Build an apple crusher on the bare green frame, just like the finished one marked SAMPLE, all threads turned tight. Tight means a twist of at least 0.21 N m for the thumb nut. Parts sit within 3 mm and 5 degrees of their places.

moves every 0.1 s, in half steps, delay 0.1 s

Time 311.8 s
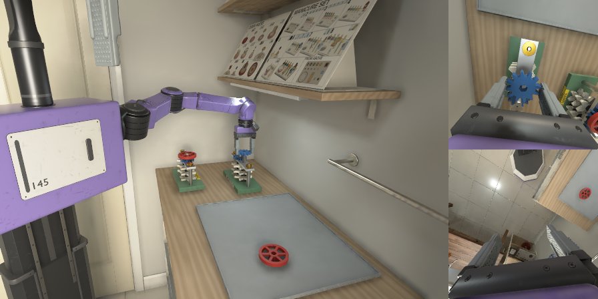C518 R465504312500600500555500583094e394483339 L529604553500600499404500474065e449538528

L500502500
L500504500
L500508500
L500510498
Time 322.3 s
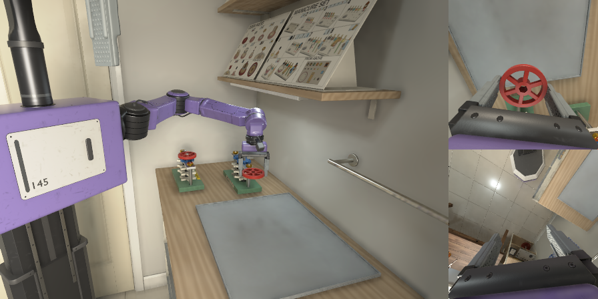C518 R466504312500600500555500583094e394483339 L533606501501600499400501503088e453540527

L482474639502478502500
L484476639502478502500
L484476639500476500500
L484476639500476500500
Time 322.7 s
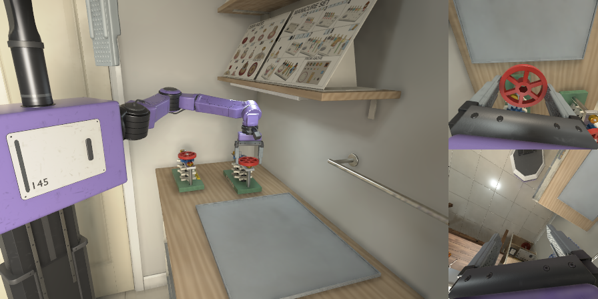C518 R466504312500600500555500583094e394483339 L530602524500600500400500491088e447538529

L484476639500476500500
L482482641502478500500
L482490639502482500500
L482502635502486500500e517498496
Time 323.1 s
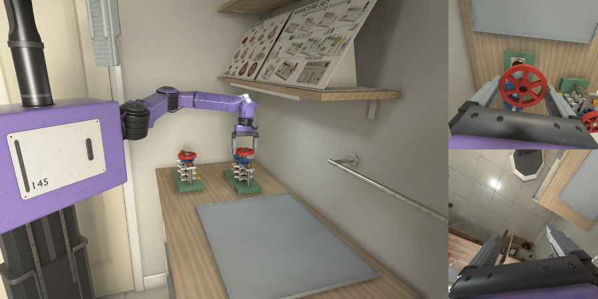C518 R466504312500600500555500583094e394483339 L527599547500600499402500478088e445537529

L486514623502490500500
L488520601
L493520576
L495512544
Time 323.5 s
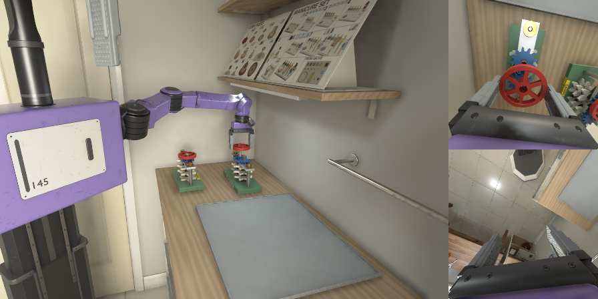C518 R466504312500600500555500583094e394483339 L525602565500600499404499474088e450538528

L498506520
hold
hold
hold
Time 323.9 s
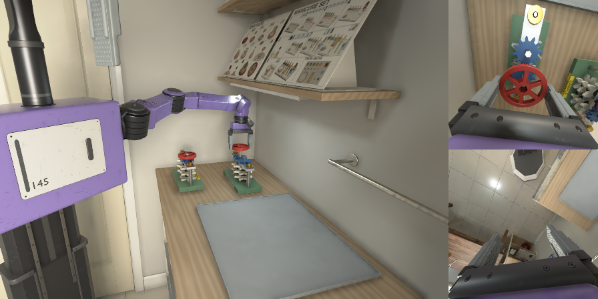C518 R466504312500600500555500583094e394483339 L524603567500600500403500474088e451539528

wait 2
L502504498
L502508498
L502510498
L500510500
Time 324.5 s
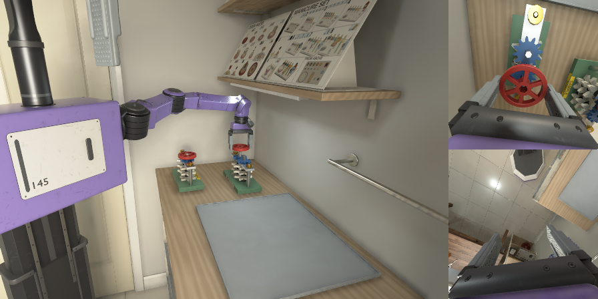C518 R466504312500600500555500583094e394483339 L525604567500600500403500474088e451539528

L500510500
L500510500
L500510500
L500510500
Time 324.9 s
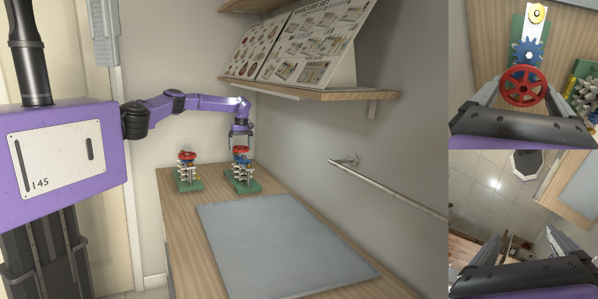C518 R466504312500600500555500583094e394483339 L525605567500600500403500474088e452540528

L500512500
L500512500
L498512500
L498512498
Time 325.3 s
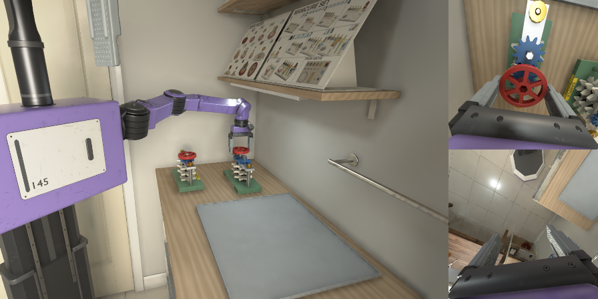C518 R466504312500600500555500583094e394483339 L525607567500600500403500474088e452541528

L498512498
L500512498
L500512500
L500510500
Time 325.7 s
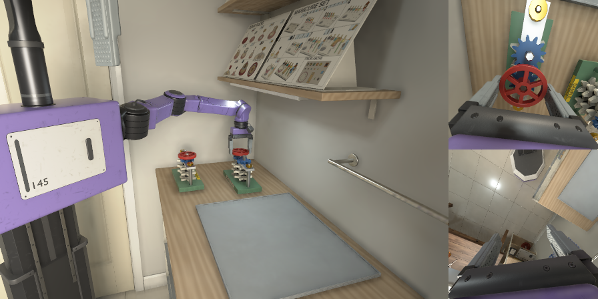C518 R466504312500600500555500583094e394483339 L525610567500600500403500474088e452541528

hold
L498502500500500500510
hold
hold
